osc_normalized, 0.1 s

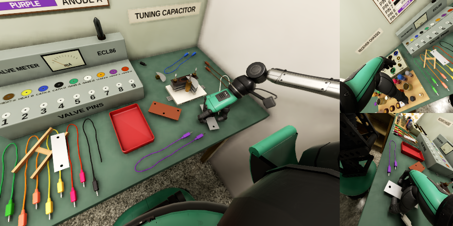R 300 -337 808, -13 4 -99, 28 96 0, 26, tips 16 18 107, 16 75 108, 6 44 67, -10 42 60, -22 40 54. L 320 378 1071, 0 0 -100, -100 0 0, 96, tips 15 12 123, 21 -106 124, 4 -106 125, -13 -107 122, -28 -104 102. Base. Head -28 47. Camera 134 -37 1260, 49 -32 -81, -46 -89 7

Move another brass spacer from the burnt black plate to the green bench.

[0.000, 0.000, 0.000, 0.000, 0.000, 0.000, 0.40, 0.000, 0.000, 0.000, 0.000, 0.000, 0.000, 0.000, -0.001, 0.007, 0.000, -0.001, 0.006, 0.005, -0.003, 0.006, 0.000, 0.000, 0.000, 0.000, 0.000, 0.000, -1.00, 0.000, 0.000, 0.000, 0.000, 0.000, 0.000, 0.000, 0.000, 0.000, 0.000, 0.000, 0.000, 0.000, 0.000, 0.000, 0.000, 0.000, 0.000, 0.000, 0.000]
